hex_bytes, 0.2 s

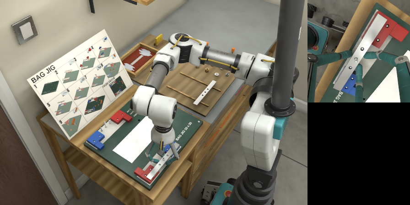R 24 961 595, 0 100 1, -81 0 59, 26, tips 0 -23 200, 15 10 199, -15 10 199. Base. Camera 1004, -1 73 68, 100 1 0

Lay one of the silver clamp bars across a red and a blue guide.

7FB800758800800800C928007D17F38488228007C4822800800800800
